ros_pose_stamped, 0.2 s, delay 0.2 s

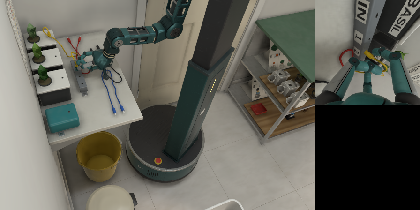R 330 383 51, 65 56 -52, 45 27 85, 31, tips 0 27 115, 19 11 153, -19 11 152. Base. Camera -451 998 1060, 30 -54 -79, -78 -61 12
pose: {position: {x: 0.3304, y: 0.3831, z: 0.0508}, orientation: {x: 0.397, y: 0.776, z: 0.455, w: 0.185}}
gripper: {position: 0.0305}
thumb: {thumb_x: 0.0000, thumb_y: 0.0268, thumb_z: 0.1153}
index: {index_x: 0.0190, index_y: 0.0110, index_z: 0.1526}
middle: {middle_x: -0.0190, middle_y: 0.0110, middle_z: 0.1523}
base: {forward: 0.0000, left: 0.0000, turn_left: 0.000}

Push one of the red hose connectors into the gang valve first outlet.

pose: {position: {x: 0.3006, y: 0.3571, z: 0.0783}, orientation: {x: 0.389, y: 0.775, z: 0.461, w: 0.187}}
thumb: {thumb_x: 0.0000, thumb_y: 0.0267, thumb_z: 0.1153}
index: {index_x: 0.0195, index_y: 0.0115, index_z: 0.1519}
middle: {middle_x: -0.0194, middle_y: 0.0109, middle_z: 0.1520}
base: {forward: -0.0001, left: 0.0000, turn_left: 0.000}
